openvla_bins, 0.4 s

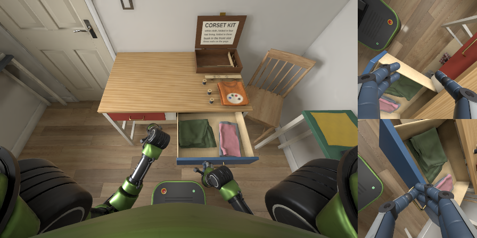R 154 273 797, 5 -13 99, 40 -90 -14, 0, tips 0 -4 145, 12 4 146, -12 5 146. L -123 106 812, 0 35 94, -56 -78 29, 71, tips 0 45 145, 12 -43 146, -12 -43 146. Base. Head 0 60. Camera 1647, 0 -50 -87

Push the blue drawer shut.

125 139 142 150 128 84 0 128 128 128 128 128 128 128 128 128 112 139 118 128 122 111 143 128 128 128 128 128 128 128 128 128 128 128 128 128 128
